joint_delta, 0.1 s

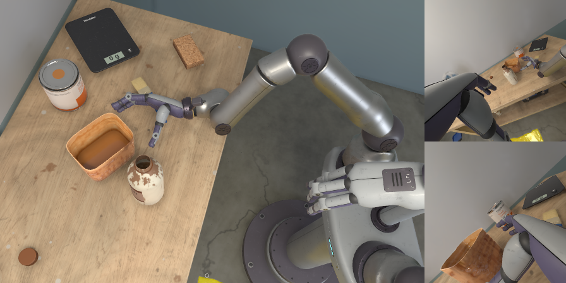R joints 2 45 103 -6 -49 66, 730 -229 951, 72 67 -18, 69 -73 1, 106, tips 17 -25 128, 30 128 128, 5 131 127, -19 130 124. L joints -67 4 82 -40 91 53, 314 65 1296, 0 0 -100, -99 10 0, 106, tips 17 12 136, 28 -115 137, 5 -116 138, -18 -116 134. Camera 617 239 1901, -10 -41 -91, -99 3 10

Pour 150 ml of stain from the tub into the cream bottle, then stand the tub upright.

R478539441529520485500t500503501i500498501m500498501r500500500
